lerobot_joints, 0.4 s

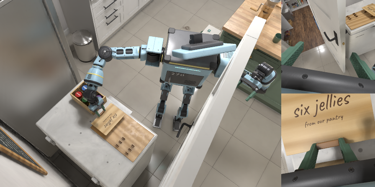R joints 102 85 -110 80 -64 62 -76, 403 -568 927, 18 33 -93, 88 -47 1, 49. L joints 22 62 59 141 -66 95 -15, 269 338 1285, 67 -55 -50, -74 -54 -39, 110. Torso joints 496. Base. Camera 1090 -185 2589, -48 -6 -88, -17 98 2
{"right_j1.pos": 101.9, "right_j2.pos": 84.8, "right_j3.pos": -110.0, "right_j4.pos": 80.5, "right_j5.pos": -63.7, "right_j6.pos": 62.0, "right_j7.pos": -76.3, "right_grip.pos": 45, "left_j1.pos": 22.1, "left_j2.pos": 61.6, "left_j3.pos": 58.6, "left_j4.pos": 140.7, "left_j5.pos": -65.5, "left_j6.pos": 94.7, "left_j7.pos": -15.1, "left_grip.pos": 100, "t1.pos": 495.9, "forward.pos": 0.0, "left.pos": 0.0, "turn_left.pos": 0.0}

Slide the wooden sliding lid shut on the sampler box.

{"right_j1.pos": 106.8, "right_j2.pos": 95.1, "right_j3.pos": -103.4, "right_j4.pos": 92.0, "right_j5.pos": -71.4, "right_j6.pos": 68.8, "right_j7.pos": -62.0, "right_grip.pos": 36, "left_j1.pos": 22.1, "left_j2.pos": 61.5, "left_j3.pos": 58.7, "left_j4.pos": 140.8, "left_j5.pos": -65.4, "left_j6.pos": 94.8, "left_j7.pos": -15.1, "left_grip.pos": 100, "t1.pos": 496.0, "forward.pos": -0.1, "left.pos": 0.0, "turn_left.pos": 0.0}
